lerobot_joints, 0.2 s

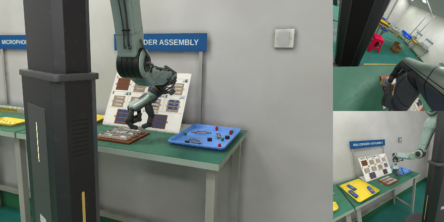R joints -30 8 77 31 -109 -125, 323 243 55, -3 1 -100, -94 35 4, 6, tips 22 38 128, 24 72 130, 8 54 78, -13 51 69. Torso joints 829. Base. Camera -462 -854 399, 64 75 -19, 76 -65 1
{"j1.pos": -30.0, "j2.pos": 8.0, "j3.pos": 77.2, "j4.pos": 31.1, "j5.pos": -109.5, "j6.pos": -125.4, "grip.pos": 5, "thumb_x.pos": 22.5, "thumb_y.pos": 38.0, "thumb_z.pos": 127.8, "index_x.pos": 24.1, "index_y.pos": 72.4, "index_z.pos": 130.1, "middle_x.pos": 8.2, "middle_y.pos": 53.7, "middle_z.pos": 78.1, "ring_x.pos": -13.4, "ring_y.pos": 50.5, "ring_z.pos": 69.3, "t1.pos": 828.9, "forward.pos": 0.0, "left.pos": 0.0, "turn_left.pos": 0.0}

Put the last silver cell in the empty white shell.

{"j1.pos": -39.4, "j2.pos": 11.3, "j3.pos": 72.6, "j4.pos": 27.9, "j5.pos": -112.5, "j6.pos": -133.4, "grip.pos": 0, "thumb_x.pos": 22.6, "thumb_y.pos": 40.8, "thumb_z.pos": 126.9, "index_x.pos": 24.6, "index_y.pos": 70.0, "index_z.pos": 128.9, "middle_x.pos": 8.2, "middle_y.pos": 53.3, "middle_z.pos": 78.3, "ring_x.pos": -13.4, "ring_y.pos": 50.1, "ring_z.pos": 69.5, "t1.pos": 828.9, "forward.pos": 0.0, "left.pos": 0.0, "turn_left.pos": 0.0}
